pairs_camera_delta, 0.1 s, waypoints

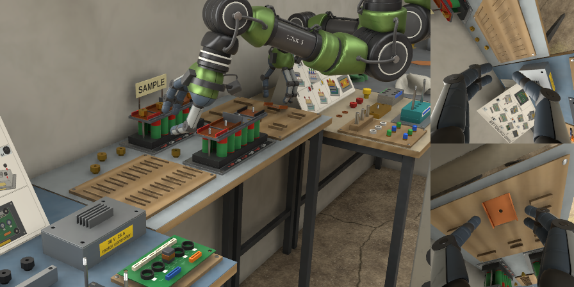R 192 -149 1919, -8 97 23, 67 23 -71, 75, tips 0 -47 145, 12 46 147, -12 46 147. L -81 -50 1219, -52 56 65, 20 82 -54, 34, tips 0 26 146, 12 -25 147, -12 -25 147. Base. Camera 1463, 2 -93 -37

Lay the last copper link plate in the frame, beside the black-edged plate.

R: position x=-3 y=+12 z=+4 rotation rx=+0.1 ry=+0.3 rz=-0.2 grip=+1 thumb thumb_x=+0 thumb_y=+1 thumb_z=+0 index index_x=+0 index_y=-1 index_z=+0 middle middle_x=+0 middle_y=+0 middle_z=+0 | L: position x=+0 y=+1 z=-1 rotation rx=+0.0 ry=+0.0 rz=+0.0 grip=-1 index index_x=+0 index_y=-1 index_z=+0 middle middle_x=+0 middle_y=+0 middle_z=+0 | base forward=+0 left=+1 turn_left=+0.0
